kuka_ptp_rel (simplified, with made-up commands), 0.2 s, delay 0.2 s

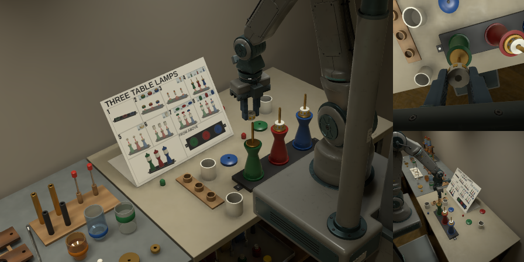R joints 9 11 12 137 -4 33 17, 389 16 1028, 0 1 -100, -18 -98 -1, 28. Torso joints 607. Base. Camera -582 909 1899, 67 -47 -57, -62 -78 -7

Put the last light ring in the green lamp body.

PTP_REL {A1 -0.19, A2 0.71, A3 -0.18, A4 0.62, A5 -0.39, A6 -1.35, A7 0.36}
GRIP(20.5)
